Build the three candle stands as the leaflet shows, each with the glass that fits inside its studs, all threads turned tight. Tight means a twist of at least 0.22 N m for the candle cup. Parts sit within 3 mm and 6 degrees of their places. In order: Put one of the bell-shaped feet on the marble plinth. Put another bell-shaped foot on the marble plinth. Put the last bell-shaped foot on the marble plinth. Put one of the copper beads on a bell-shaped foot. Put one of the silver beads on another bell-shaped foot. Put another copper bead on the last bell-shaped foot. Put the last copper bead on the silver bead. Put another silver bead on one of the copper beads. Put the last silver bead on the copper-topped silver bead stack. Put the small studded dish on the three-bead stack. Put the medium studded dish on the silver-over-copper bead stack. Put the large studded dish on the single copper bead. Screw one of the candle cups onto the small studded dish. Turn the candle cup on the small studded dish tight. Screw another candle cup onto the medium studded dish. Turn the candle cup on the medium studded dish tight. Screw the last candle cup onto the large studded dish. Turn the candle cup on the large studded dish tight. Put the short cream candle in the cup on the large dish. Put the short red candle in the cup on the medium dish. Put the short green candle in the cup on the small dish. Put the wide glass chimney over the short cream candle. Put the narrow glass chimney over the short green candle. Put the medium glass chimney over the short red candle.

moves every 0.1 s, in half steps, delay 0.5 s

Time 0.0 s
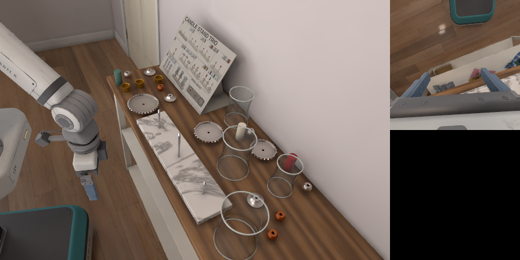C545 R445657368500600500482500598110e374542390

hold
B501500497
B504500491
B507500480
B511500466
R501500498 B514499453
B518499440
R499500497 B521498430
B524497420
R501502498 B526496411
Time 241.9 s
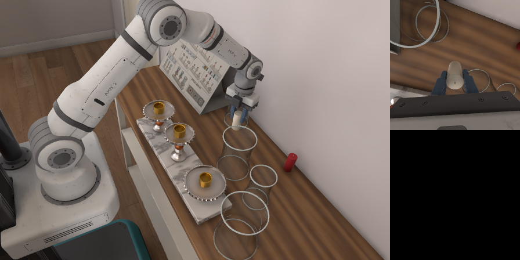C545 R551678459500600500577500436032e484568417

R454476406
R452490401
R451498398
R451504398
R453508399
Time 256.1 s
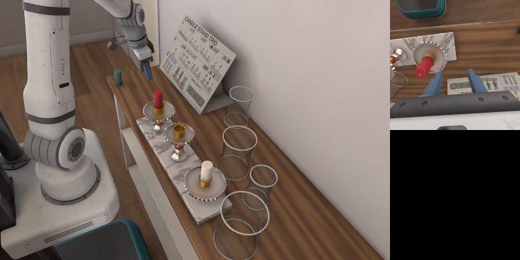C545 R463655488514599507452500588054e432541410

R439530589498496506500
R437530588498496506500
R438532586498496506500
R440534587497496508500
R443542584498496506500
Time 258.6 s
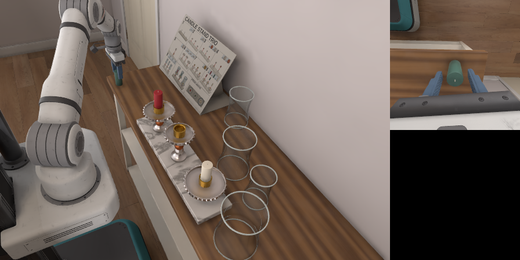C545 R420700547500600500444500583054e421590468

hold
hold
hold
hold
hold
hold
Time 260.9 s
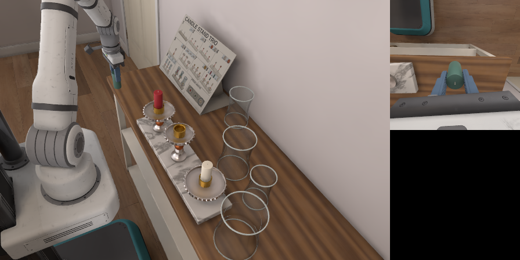C545 R428678509500600501444499583032e425556440

R554470413
R561470417
R569470424
R574470428
R579470432
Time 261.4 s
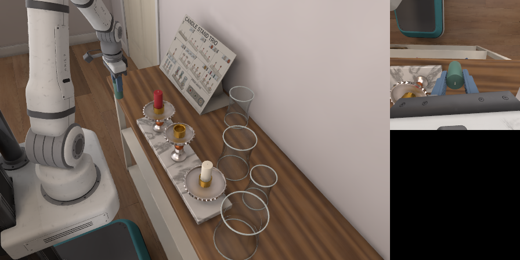C545 R437670483500600501444499583032e427544419

R583470438
R584470440
R586472441
R586472441
R586472441
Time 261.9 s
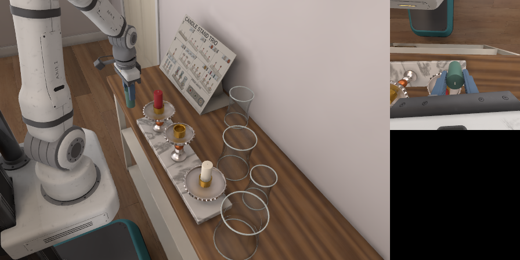C545 R453662462499600501444499583032e429538399

R587474439
R589480440
R577490449
R560504462
R536510476
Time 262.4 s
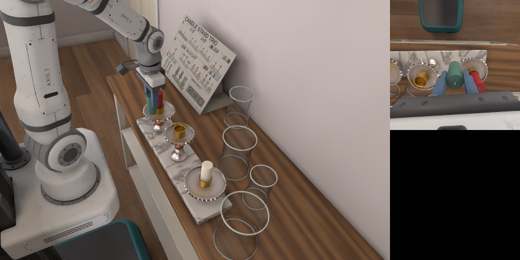C545 R475655445499600501444499583032e430537389

R516506491
hold
hold
R504514501
R504526501
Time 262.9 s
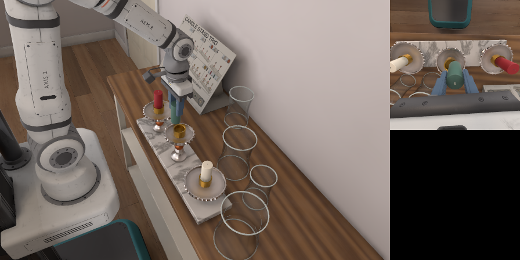C545 R495651431499600501444499583032e434537388

R502528501
R500520500
R498520499
R500522500
R500516500
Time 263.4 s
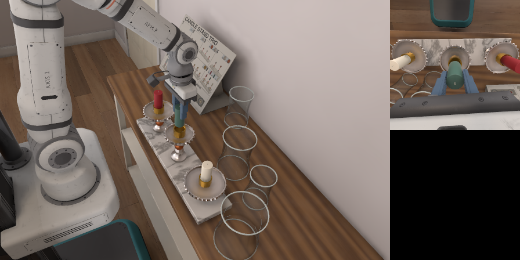C545 R498653430500600500444500583032e436538389

hold
hold
R500500500498500499535
hold
hold
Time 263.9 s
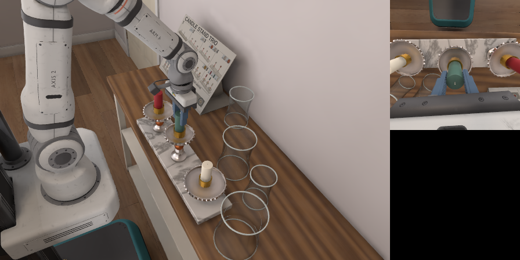C545 R498660430500600500444500583032e440539392

hold
R500500500
hold
hold
hold
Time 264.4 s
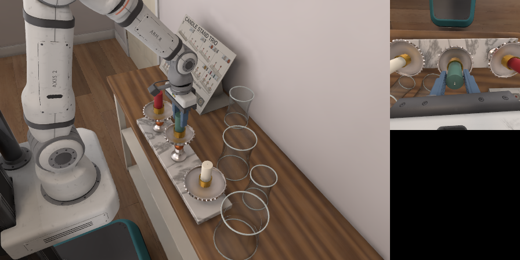C545 R498661430500600500444500583040e441539392

R500484500
R500458500
R507438498
R522432497
R551446494
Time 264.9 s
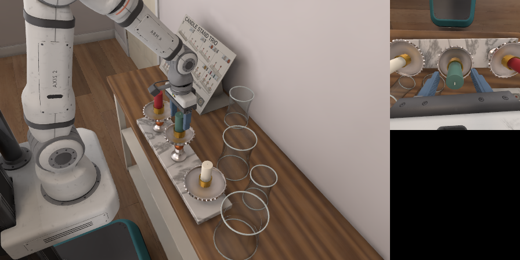C545 R498661430500600500444500583067e441539392

R584472491
R603496489
R610512489
R608522489
R606528488
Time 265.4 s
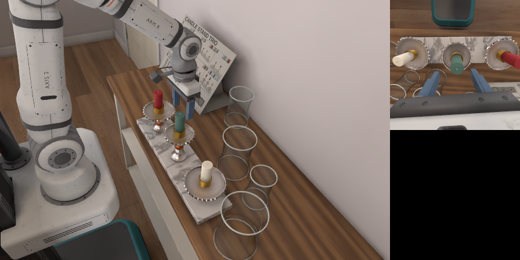C545 R501648430500600500444500583067e436537388

R601538489
R596548491
R579554493
R548556496
R522542497
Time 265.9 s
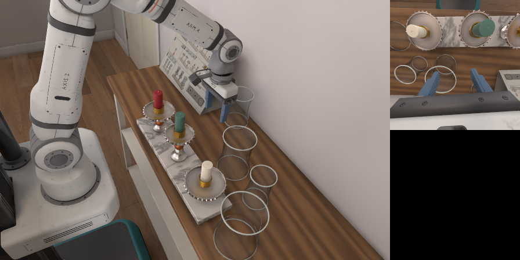C545 R529649427499600500444500583067e453542394

R507520498
hold
hold
hold
R498526499
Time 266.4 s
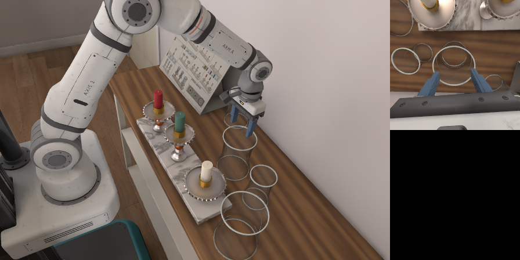C545 R548662425499600500444500583067e473553398

R498552499
R500560500
R500550500
R498530499
hold
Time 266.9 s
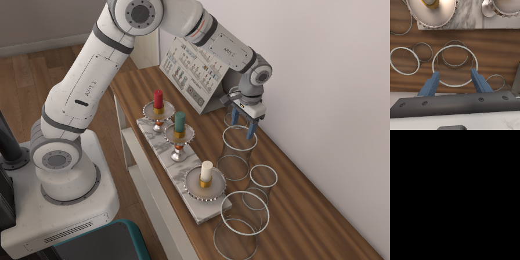C545 R549663425500600500444500583067e475554398

hold
hold
R500500500500500500517
hold
hold
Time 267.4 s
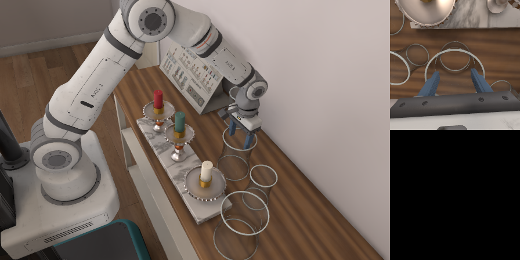C545 R548676425500600500444500583067e480558400

hold
hold
hold
R500484500
R500460500
R500432500
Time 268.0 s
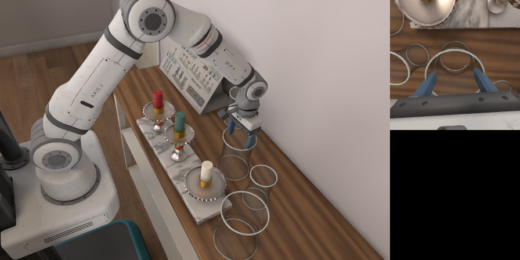C545 R548676425500600500444500583081e480558400

R498410499
R497400497
R494396494
R488398487
R482400479
R474406470
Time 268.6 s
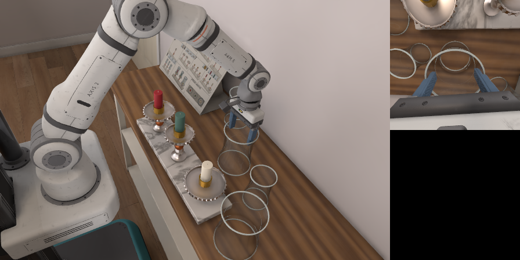C545 R548666425500600500444500583081e477555399

R466414458
R455426446
R447436439
R443450433
R438462428
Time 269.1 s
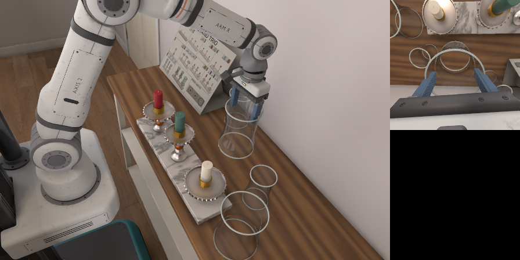C545 R545639422500600500444500583081e465547394

R438476428
R440490428
R452508443
R470526464
R486528485
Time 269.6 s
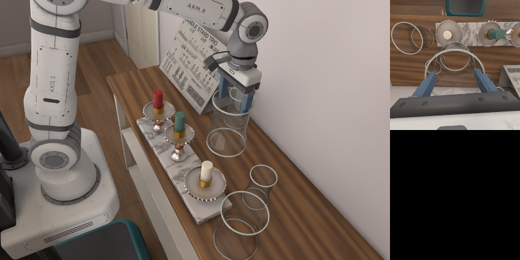C545 R532622406500600500444500583081e447539386

R496514494
hold
hold
hold
hold
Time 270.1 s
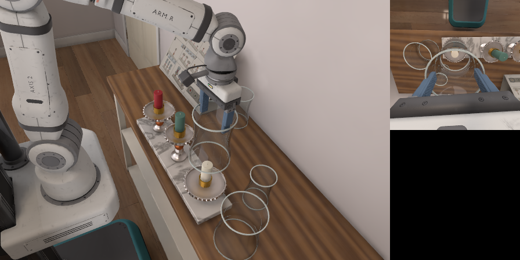C545 R520624392500600500444500583081e432536381

R499522502
R499548502
R500568500
R500574500
R498578499
R500572500
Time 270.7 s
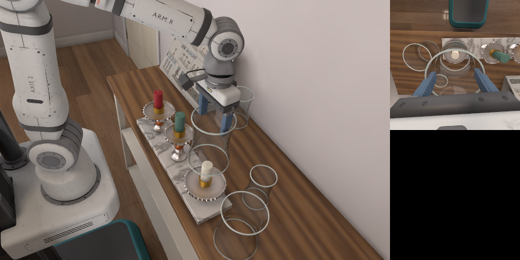C545 R520625391500600500444500583081e432536381

R500554500
R498536499
R498524499
R498518499
R500508500
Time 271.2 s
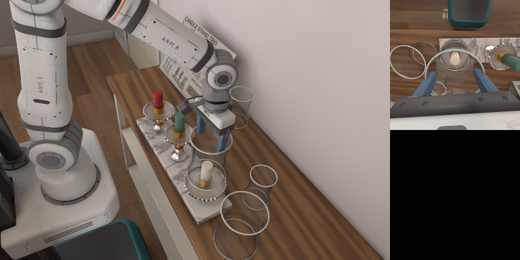C545 R520645391500600500444500583081e439538381

hold
hold
R500500500500500500490
R500500500500500500490
R500500500500500500490
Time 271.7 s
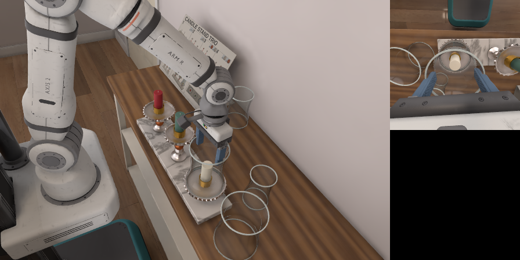C545 R520654391500600500444500583081e446539382

R500500500500500500490
R500500500500500500466
hold
hold
hold
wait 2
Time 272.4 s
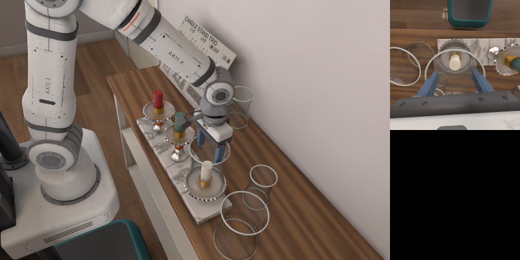C545 R520654391500600500444500583071e446539382

R500486500
R500462500
R506442500
R519430500
R546440501
